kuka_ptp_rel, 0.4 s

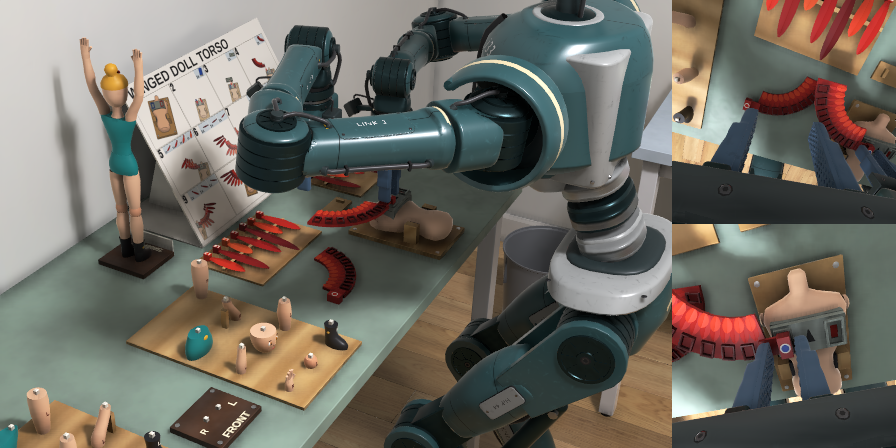R joints 75 13 -87 118 77 -96 104, 297 17 90, 0 1 -100, -1 -100 -1, 22. L joints 98 54 -88 127 -82 94 -101, 351 189 187, 0 0 -100, 11 -99 0, 49. Torso joints 312. Base. Camera -338 1396 909, 41 -76 -50, -88 -47 1

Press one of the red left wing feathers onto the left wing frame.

R: PTP_REL {A1 1.40, A2 0.15, A3 1.92, A4 0.61, A5 2.29, A6 -1.44, A7 0.27}
L: PTP_REL {A1 -3.12, A2 -2.41, A3 -2.15, A4 -6.20, A5 -4.11, A6 -2.32, A7 10.46}
L: GRIP(26.0)
